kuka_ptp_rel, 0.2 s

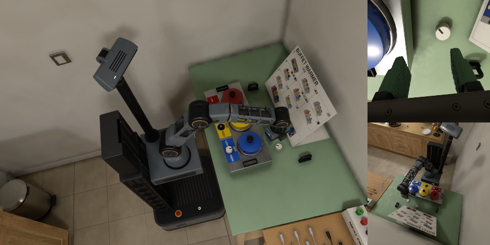R joints 13 28 80 0 73 -118, 557 -112 993, -2 0 -100, 97 26 -2, 58. Torso joints 428. Base. Camera 221 -650 2240, -5 51 -86, 97 -20 -17

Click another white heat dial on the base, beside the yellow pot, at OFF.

PTP_REL {A1 -0.39, A2 5.48, A3 -0.78, A4 -0.38, A5 -4.74, A6 -3.41}
